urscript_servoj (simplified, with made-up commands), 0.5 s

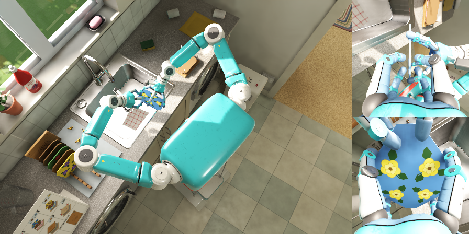R joints 100 49 -104 110 134 -21 113, 412 -3 198, -1 72 -69, 40 -63 -67, 126, tips 0 -80 118, 80 0 118, 0 80 119, -80 0 118. L joints 94 56 -86 102 -46 47 0, 438 48 256, -10 -69 -72, 71 -56 44, 29, tips 0 21 123, 21 0 123, 0 -21 123, -21 0 123. Torso joints 560. Base. Camera -115 295 1438, 26 -24 -93, -72 -69 -3
right: servoj([1.7520, 0.8630, -1.8090, 1.9156, 2.3469, -0.3698, 1.9738])
right: rq_move(0)
right: set_thumb([0.000, -0.080, 0.118])
right: set_index([0.080, 0.000, 0.118])
right: set_middle([0.000, 0.080, 0.119])
right: set_ring([-0.080, 0.000, 0.118])
left: servoj([1.6320, 0.9744, -1.5034, 1.7728, -0.7944, 0.8166, 0.0016])
left: rq_move(197)
left: set_thumb([0.000, 0.021, 0.123])
left: set_index([0.021, 0.000, 0.123])
left: set_middle([0.000, -0.021, 0.123])
left: set_ring([-0.021, 0.000, 0.123])
set_torso([0.560])
set_base([0.000, 0.000, 0.0000])

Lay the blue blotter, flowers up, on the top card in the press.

right: servoj([1.7512, 0.8954, -1.8165, 1.9137, 2.3454, -0.4108, 1.9668])
right: set_thumb([0.000, -0.075, 0.120])
right: set_index([0.072, -0.001, 0.121])
right: set_middle([0.000, 0.072, 0.122])
right: set_ring([-0.071, -0.001, 0.122])
left: servoj([1.6394, 1.0516, -1.4379, 1.5778, -0.7441, 1.2406, -0.2852])
left: rq_move(199)
left: set_index([0.021, 0.000, 0.124])
set_base([0.000, 0.000, 0.0001])
